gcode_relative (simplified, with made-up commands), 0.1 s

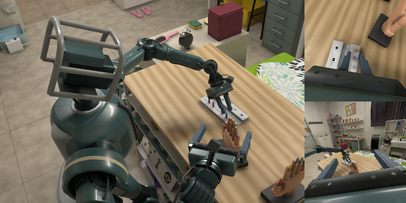R 411 -196 1241, 50 86 -7, 86 -49 13, 110. L 556 288 853, 26 -53 -81, -90 -44 0, 27. Base. Camera 242 -760 1878, -1 75 -66, 99 -7 -10

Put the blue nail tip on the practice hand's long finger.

T2 G91 G1 X0.1 Y0.2 Z-6.3 A0.0 B0.0 C0.0 S15.8
